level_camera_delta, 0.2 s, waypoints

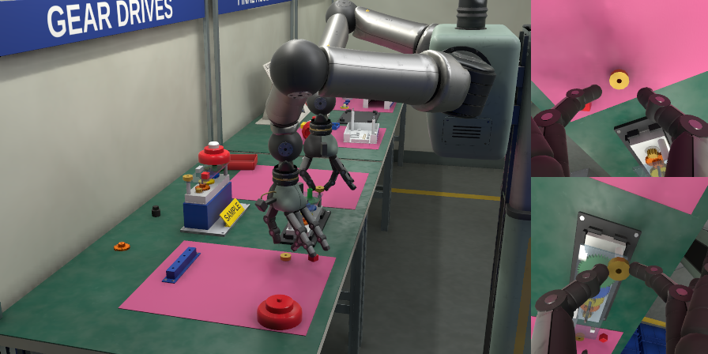R 143 551 1570, 0 100 0, 99 0 10, 20, tips 0 -21 145, 23 92 138, 0 17 147, -23 87 142. L 40 594 1299, 0 100 1, -70 0 71, 38, tips 0 29 145, 23 -103 129, 0 -27 146, -23 -103 129. Base. Camera 642, 0 32 95, 100 1 0

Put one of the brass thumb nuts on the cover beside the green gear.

R500504500500500500485t500505498i500500500m500492497r500505496 L500500500500500500499t500500500i500500500m500500500r500500500 B500500500
